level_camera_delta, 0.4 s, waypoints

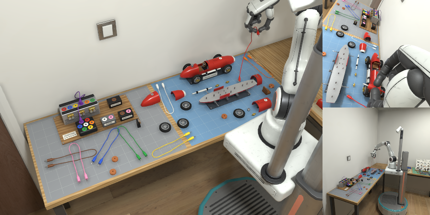R 455 967 1414, 4 100 -8, -100 4 -8, 0, tips 25 52 155, 26 78 157, 9 64 89, -14 61 79, -31 60 73. Base. Camera 1269, -1 73 69, 100 1 0

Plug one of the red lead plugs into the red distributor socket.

R488415480515498498500t501509496i502492495m500500500r499500500l501500500 B500501500
